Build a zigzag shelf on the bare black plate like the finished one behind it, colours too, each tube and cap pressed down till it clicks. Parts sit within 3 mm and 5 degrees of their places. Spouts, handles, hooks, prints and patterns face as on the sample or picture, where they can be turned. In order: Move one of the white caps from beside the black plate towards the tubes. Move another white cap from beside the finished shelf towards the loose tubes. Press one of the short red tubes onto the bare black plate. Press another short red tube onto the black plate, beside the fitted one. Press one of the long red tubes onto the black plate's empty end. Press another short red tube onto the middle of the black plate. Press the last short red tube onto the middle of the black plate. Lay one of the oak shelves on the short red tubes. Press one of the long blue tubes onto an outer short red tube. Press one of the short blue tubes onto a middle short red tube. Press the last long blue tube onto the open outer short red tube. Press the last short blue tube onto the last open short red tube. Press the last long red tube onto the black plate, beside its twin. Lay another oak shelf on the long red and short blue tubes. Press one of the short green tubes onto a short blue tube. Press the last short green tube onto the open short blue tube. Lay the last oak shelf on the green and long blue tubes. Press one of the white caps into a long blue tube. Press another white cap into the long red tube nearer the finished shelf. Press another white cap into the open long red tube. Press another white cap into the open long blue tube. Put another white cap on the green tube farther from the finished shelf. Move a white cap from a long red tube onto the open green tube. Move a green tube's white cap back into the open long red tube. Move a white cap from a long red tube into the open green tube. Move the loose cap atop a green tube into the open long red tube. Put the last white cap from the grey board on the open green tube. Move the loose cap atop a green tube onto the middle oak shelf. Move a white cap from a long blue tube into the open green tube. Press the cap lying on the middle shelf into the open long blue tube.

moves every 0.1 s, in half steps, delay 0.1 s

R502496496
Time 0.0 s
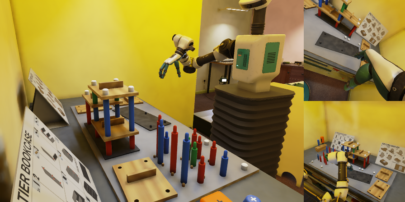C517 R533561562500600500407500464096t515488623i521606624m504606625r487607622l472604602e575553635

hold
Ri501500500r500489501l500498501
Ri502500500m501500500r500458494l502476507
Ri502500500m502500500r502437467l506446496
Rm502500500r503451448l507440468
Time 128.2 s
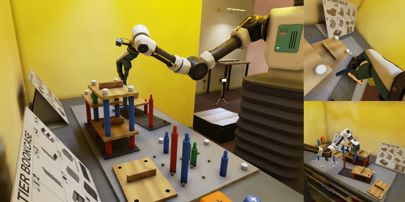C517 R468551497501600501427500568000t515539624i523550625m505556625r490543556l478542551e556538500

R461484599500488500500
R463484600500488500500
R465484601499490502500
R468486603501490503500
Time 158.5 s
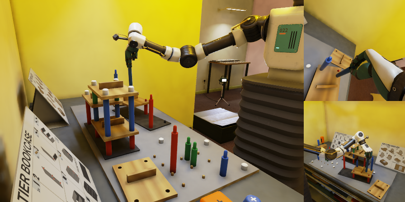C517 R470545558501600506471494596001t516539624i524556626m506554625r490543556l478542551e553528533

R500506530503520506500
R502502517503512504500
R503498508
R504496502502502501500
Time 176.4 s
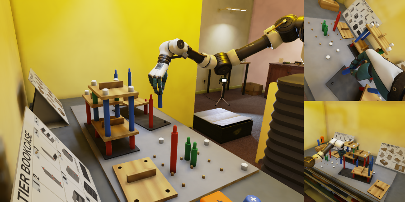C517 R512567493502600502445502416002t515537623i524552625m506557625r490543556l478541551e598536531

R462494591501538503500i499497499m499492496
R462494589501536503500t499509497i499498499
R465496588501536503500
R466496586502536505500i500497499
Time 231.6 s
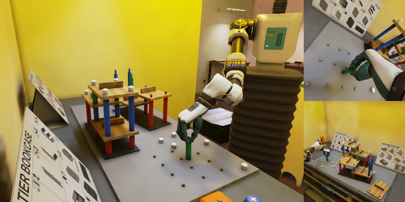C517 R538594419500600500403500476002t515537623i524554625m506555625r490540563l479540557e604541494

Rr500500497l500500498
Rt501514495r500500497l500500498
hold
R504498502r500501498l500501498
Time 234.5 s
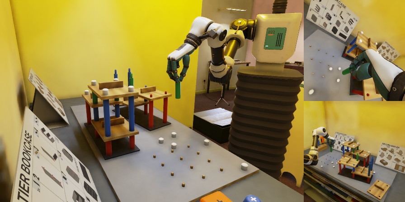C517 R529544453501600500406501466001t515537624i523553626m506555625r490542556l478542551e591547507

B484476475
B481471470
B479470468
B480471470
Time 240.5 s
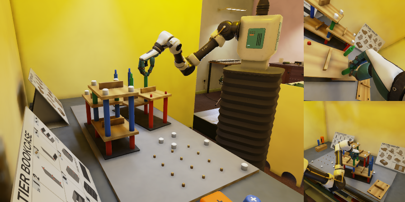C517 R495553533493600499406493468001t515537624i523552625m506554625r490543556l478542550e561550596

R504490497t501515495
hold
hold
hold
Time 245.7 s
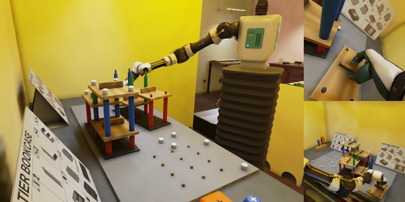C517 R458604595500600500408500461028t515525624i524569625m507568625r490540566l479539560e557534622

R504506500t500503500i500496500m500495500
Rt500503500i500496500m500495500
Rt500503500i500496500m500495500
Rt500503500i500495500m500495500
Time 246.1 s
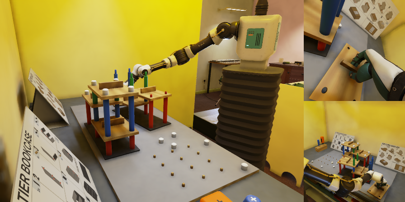C517 R458607595500600500408500461018t515529624i524563625m507561625r490540566l479539560e557536620

Rt500503500i500495500m500495500
Rt500504500i500495500m499500500
Rt500504500i500495500
Rt500499500i500495500
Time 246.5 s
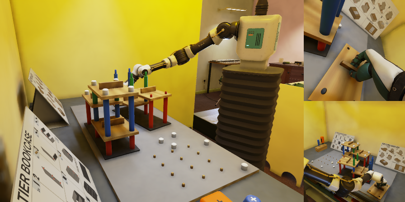C517 R458607595500600500408500461010t515532624i524557625m507557626r490540566l479539560e557536620

Rt501508498i499496498m500494498l500501499
Rt502518494i498492496m500489496r500500497l501500497
Rt503526490i497489495m499487494l501500497
Ri497489495r500500497l501500497
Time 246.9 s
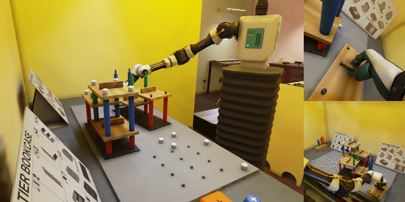C517 R458607595500600500408500461007t515533624i524556625m506556625r490540565l479539559e557536620

R504494497t503525490i497488495m499488494r500500497l501500497
R503484499
R503472499r500500497l500500498
R501454498
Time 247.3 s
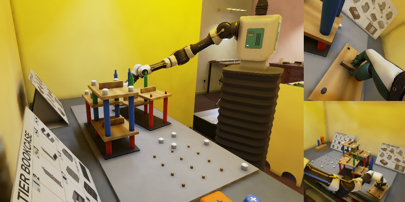C517 R458607595500600500408500461006t515534624i523556625m505555625r491540561l480539555e557536621

R500438496500502500500r499501497l500500498
R490418493501508498500
R481402490501516498500
R473392488501520498500t502524490r500501499l500501499
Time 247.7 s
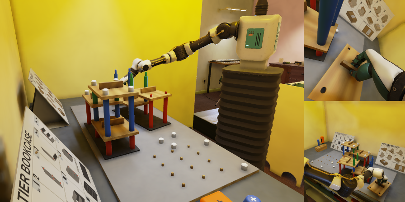C517 R457595595500600500407500463006t515534624i523556625m505555625r490540558l479539553e555529626

R473392488503524499500
R476390490503526499500
R480390492503526499500r500501499l500501499
R485388494502526501500
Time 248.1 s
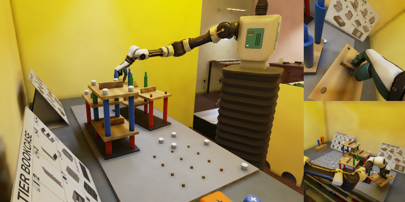C517 R450573592501600501402501480006t515534624i523556625m505555625r490541557l479540552e551522624

R489388494500526500500
R496388495500526500500r499501499l500501500
R503390495499526502500
R508400493499524502500
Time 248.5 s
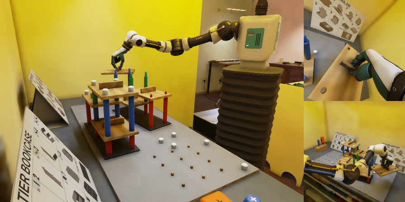C517 R447550591502600501400502499006t515534624i523556625m505555625r490542556l478541551e546519616

R510414494496522503500
R510440494496516503500
R508462497499508502500
R505482498500504500500
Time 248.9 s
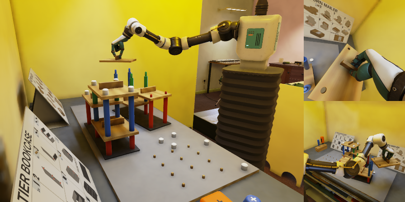C517 R447533590500600499401500515006t515534624i523556625m505555625r489543556l478542551e543517610

R504492500
hold
hold
hold
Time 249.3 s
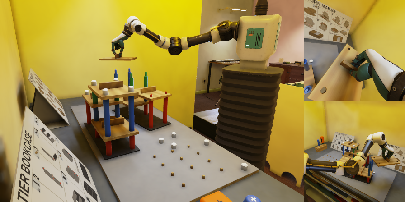C517 R448532590500600499401500517006t515534624i523556625m505555625r489543556l478542551e543517608

R506494501
R505494503
R505496503
hold
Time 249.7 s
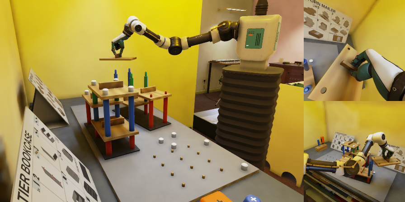C517 R448531590500600499401500517006t515534624i523556625m505555625r489543556l478542551e543517609

hold
hold
B502503500
B507513500
B514527500
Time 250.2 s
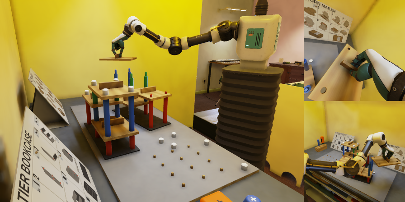C517 R448532590500600499401500517006t515534624i523556625m505555625r489543556l478542551e543516608

R511490488t501524490r500501500 B520539500
B524547500
B526549500
B524546500
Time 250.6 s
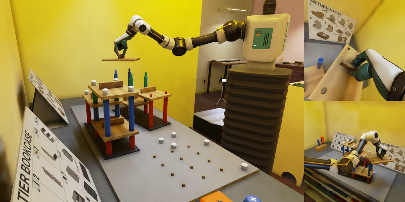C517 R456531574500600499401500517006t514535624i523556625m505555625r490543556l478542551e551517594

R497502510500500500500 B519537500
B514526500
B506511500
hold
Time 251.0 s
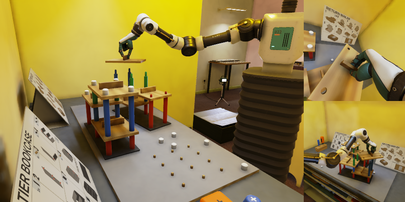C517 R465531556499600500401500516006t514535624i523556625m505555625r490543556l478542551e560516576

hold
hold
hold
hold
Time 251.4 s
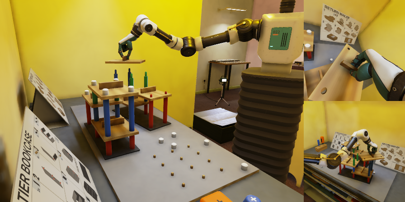C517 R464532559500600499401500517006t514535624i523556625m505555625r490543556l478542551e560516576

hold
hold
hold
hold
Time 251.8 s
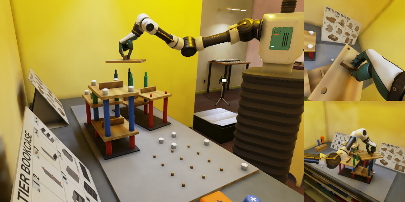C517 R465531556500600500401500516006t514535624i523556625m505555625r490543556l478542551e560516576

hold
R506494497500504500500
R509496491500510500500
R512500486500518500500
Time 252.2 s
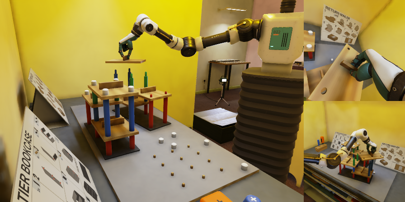C517 R464532557500600499402500518006t514535624i523556625m505555625r490543556l478542551e560517576

R512502481502526501500
R515502476502532501500
R515502472500536500500
R518504471500538500500
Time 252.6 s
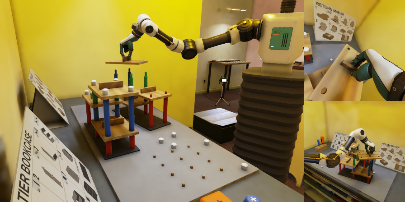C517 R466533553499600500406499535006t514535624i523556625m505555625r490543556l478542551e559520567

R518506471500538500500
R518508471501538498500
R518510471501538498500
R517512475502534501500
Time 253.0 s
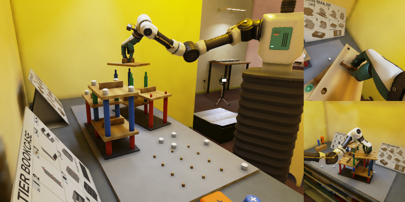C517 R469535547500600500420500560006t514535624i523556625m505555625r490543556l478542551e559523553

R517510480502530501500
R514506487500522500500
R509502491500514500500
R506500497
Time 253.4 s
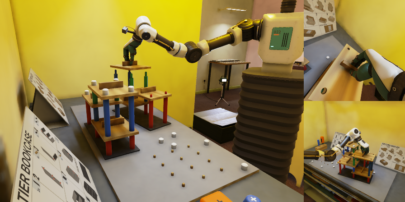C517 R471538542500600500435500576006t514535624i523556625m505555625r490543556l478542551e560522544

hold
hold
hold
hold
R504502500502498501500
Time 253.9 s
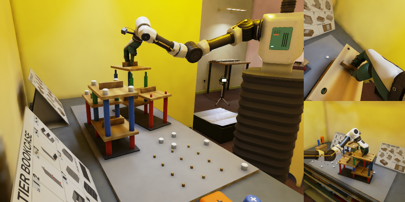C517 R472539542500600501437500577006t514535624i523556625m505555625r490543556l478542551e560522543

R505510498504496502500
R505514498504496502500
R504512500
R504512500
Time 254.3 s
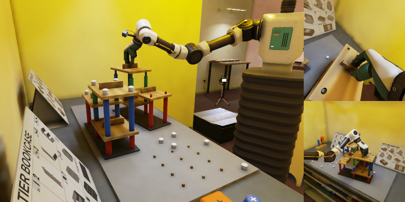C517 R472542541499600503435497576006t514535624i523556625m505555625r490543556l478542551e561525543

R504510500
hold
hold
hold
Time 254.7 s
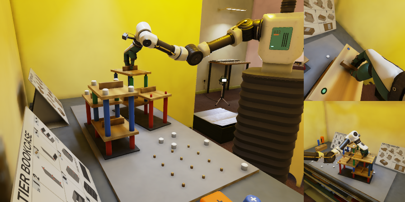C517 R472545541499600503435497576006t514535624i523556625m505555625r490543556l478542551e561526544

hold
R505502503
R504508502
R504510500
R504508500
R504506500t500523491
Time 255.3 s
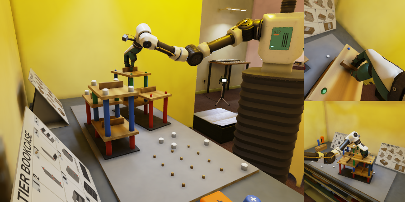C517 R472547541499600503435497576006t514535624i523556625m505555625r490543556l478542551e562527545

R504502500t500518493i498491496m501490495
Rt500506498i499497499m500497499
R504498500t500499500i500501500m499501500
Rt500497500i500503500m499503500
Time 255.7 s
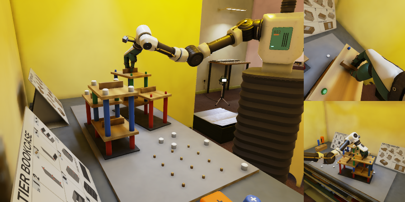C517 R472548541499600503435497576007t514534624i523556625m506556625r490543556l478542551e562528545

Rt500496500i500505500m499505500
Rt501489500i500513500m500514500r500498503l501498502
Rt501493500i501511500m501511500r500499503l500499502
Ri501507500r500498506l501498505
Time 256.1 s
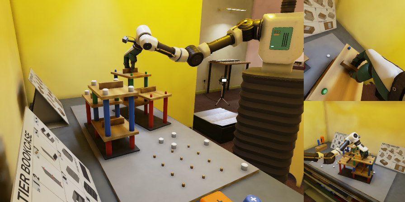C517 R472549541499600503435497576019t514528624i523563625m504563625r490543557l478541552e562528545

Rr500499504l500500504
Rm501500500l500500502
Rr500500502l500500502
Rr500500502
